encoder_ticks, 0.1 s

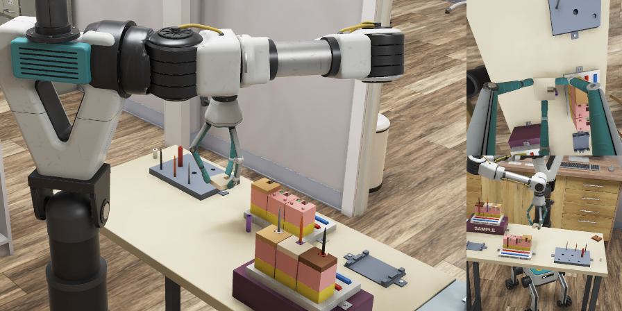R joints 92 67 -107 127 -99 77 -45, 341 -232 128, 0 0 -100, 27 -96 0, 51, tips 0 -32 199, 29 16 199, -27 16 199. Torso joints 468. Base. Camera -1150 -524 902, 89 16 -42, 19 -98 3
3095,2815,830,3492,922,2927,1531,51,0,-32,199,29,16,199,-27,16,199,468,0,0,2048

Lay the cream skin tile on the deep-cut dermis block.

3113,2941,823,3440,936,2931,1288,37,0,-20,196,14,5,194,-14,9,196,467,0,0,2048
